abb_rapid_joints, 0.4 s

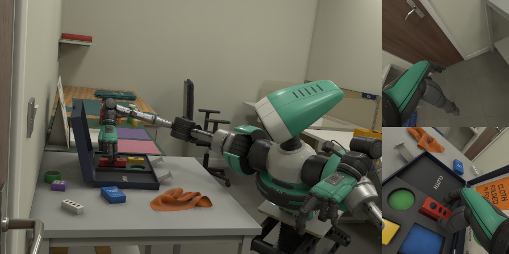R joints 140 85 -102 55 120 -101 -79, 471 -603 50, -6 1 -100, 55 84 -3, 26, tips 15 27 124, 24 68 125, 7 68 125, -10 43 55, -22 42 51. L joints 76 54 -4 111 70 -111 12, 542 328 153, -1 0 -100, -96 27 1, 96, tips 15 12 123, 23 -106 124, 6 -106 125, -10 -40 66, -22 -39 60. Torso joints 57. Base. Camera 1476 746 541, -72 -67 -19, -69 71 12
T_ROB_R: MoveAbsJ [140.1,84.9,-101.8,54.9,120.0,-101.4,-79.0], vmax, fine, tool0;
T_ROB_R: g_MoveTo 26.0;
T_ROB_R: Set_thumb [15.4,26.9,124.0];
T_ROB_R: Set_index [24.4,67.8,125.2];
T_ROB_R: Set_middle [6.7,68.0,125.1];
T_ROB_R: Set_ring [-10.0,43.0,55.5];
T_ROB_R: Set_little [-21.8,41.7,50.5];
T_ROB_L: MoveAbsJ [76.4,53.7,-3.7,111.1,69.9,-111.4,12.3], vmax, fine, tool0;
T_ROB_L: g_MoveTo 96.0;
T_ROB_L: Set_thumb [15.1,12.3,123.0];
T_ROB_L: Set_index [23.3,-105.6,124.3];
T_ROB_L: Set_middle [6.2,-106.2,125.3];
T_ROB_L: Set_ring [-9.8,-40.4,66.3];
T_ROB_L: Set_little [-21.7,-39.1,60.1];
Set_torso [57.5];
Set_base [0.0,0.0,0.0];

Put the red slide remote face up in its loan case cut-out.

T_ROB_R: MoveAbsJ [138.2,88.6,-101.5,57.0,124.9,-96.9,-82.9], vmax, fine, tool0;
T_ROB_R: g_MoveTo 11.2;
T_ROB_R: Set_thumb [18.7,55.8,113.0];
T_ROB_R: Set_index [21.5,52.3,120.1];
T_ROB_R: Set_middle [6.0,53.7,119.8];
T_ROB_R: Set_ring [-10.4,42.5,55.6];
T_ROB_R: Set_little [-21.4,41.7,50.5];
T_ROB_L: MoveAbsJ [76.4,53.6,-3.8,111.0,69.8,-111.4,12.3], vmax, fine, tool0;
T_ROB_L: Set_thumb [15.0,12.0,123.1];
T_ROB_L: Set_index [23.1,-105.7,124.2];
T_ROB_L: Set_middle [6.0,-106.2,125.3];
T_ROB_L: Set_ring [-9.8,-40.5,66.5];
T_ROB_L: Set_little [-21.3,-39.8,60.8];
Set_base [0.0,-0.1,0.0];
